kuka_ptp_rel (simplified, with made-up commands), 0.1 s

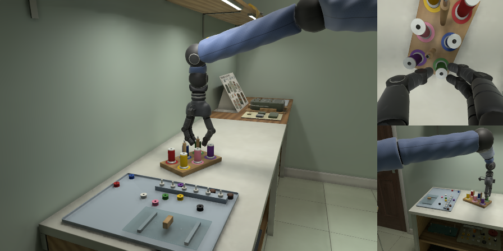R joints 105 59 -128 65 -70 17 105, 790 -773 79, 0 0 -100, 99 -15 0, 31, tips 0 -27 176, 15 26 178, -15 26 178. Torso joints 708. Base. Camera 408 299 450, 36 -90 -26, -93 -37 -1

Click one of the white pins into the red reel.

PTP_REL {A1 0.96, A2 0.18, A3 0.19, A4 0.24, A5 -1.10, A6 -0.11, A7 -0.26}
GRIP(31.2)
